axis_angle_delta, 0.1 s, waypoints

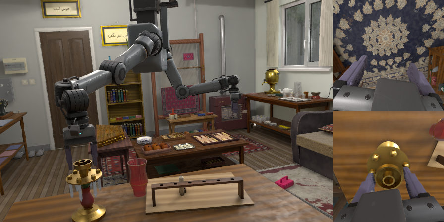R -85 -862 1037, 0 -1 -100, 86 50 -1, 67. L 525 228 995, 0 0 -100, 0 -100 0, 94. Base. Camera 319 -1659 1340, -14 98 -17, 99 13 -6

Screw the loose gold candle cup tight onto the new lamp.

right position: 0.0 0.0 0.0; rotation: 0.20 -0.37 -0.91 0.2; gripper: 4.8
left position: 0.0 0.1 0.0
base: 0.0 0.0 0.0
